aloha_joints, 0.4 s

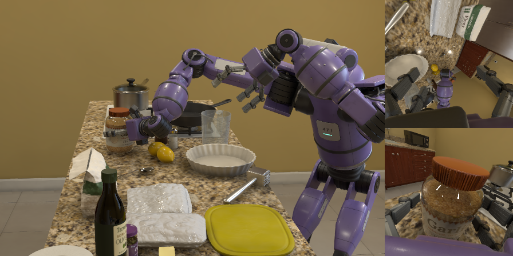R joints 128 91 -128 95 -136 99 132, 536 -669 79, -9 -96 -28, -100 9 1, 128. L joints 116 46 -36 99 -93 84 -36, 599 -120 317, 31 -64 -70, 81 -21 55, 128. Torso joints 374. Camera 1869 730 660, -76 -59 -28, -62 79 2
[2.020, 0.809, -0.621, 1.736, -1.627, 1.464, -0.626, 1.00, 2.243, 1.592, -2.236, 1.649, -2.368, 1.736, 2.296, 1.00, 0.374]

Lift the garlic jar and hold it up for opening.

[2.025, 0.808, -0.620, 1.734, -1.626, 1.467, -0.626, 1.00, 2.233, 1.596, -2.227, 1.645, -2.379, 1.734, 2.297, 1.00, 0.372]
